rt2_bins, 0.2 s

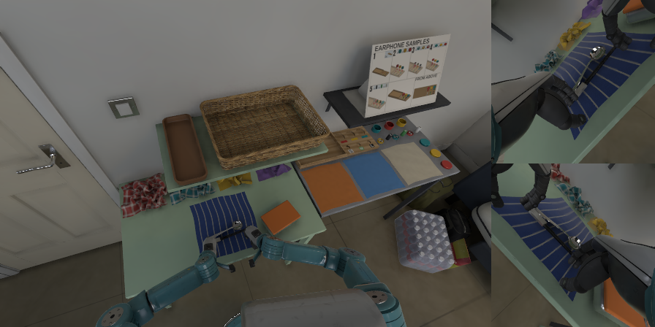R 449 -81 33, 0 -1 -100, 98 18 0, 34, tips 15 22 124, 21 71 125, 4 71 126. L 453 92 36, 0 0 -100, -99 16 0, 34, tips 15 -22 124, 21 -71 125, 4 -71 125. Base. Camera 156 110 1095, 53 -23 -81, -32 -95 6

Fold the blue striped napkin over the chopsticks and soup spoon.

0 128 128 121 128 128 128 164 128 128 128 128 128 128 128 128 128 127 128 121 128 128 128 166 128 128 128 128 128 128 128 128 128 128 128 128
